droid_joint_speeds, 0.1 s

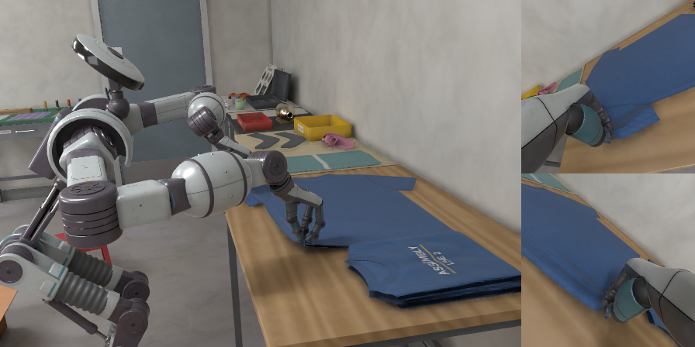R joints 67 87 -30 117 -104 56 -161, 664 -462 42, 0 0 -100, 98 22 0, 0, tips 19 48 153, 30 57 153, 5 63 154. L joints 131 37 -92 139 58 -101 109, 568 32 72, 0 0 -100, -98 -18 0, 0, tips 20 -50 154, 28 -67 155, 6 -63 154. Torso joints 272. Base. Camera 309 -1713 608, 18 94 -28, 98 -20 -5

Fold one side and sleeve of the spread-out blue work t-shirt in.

[0.06, -0.10, 0.03, -0.03, -0.06, 0.14, 0.05, 1.00, 0.000, 0.000, 0.000, 0.000, 0.000, 0.000, 0.000, 0.000, 0.000, 0.11, 0.02, 0.02, -0.12, 0.12, 0.09, -0.14, 1.00, 0.000, 0.000, 0.000, 0.000, 0.000, 0.000, 0.000, 0.000, 0.000, 0.005, 0.000, 0.000, 0.00]
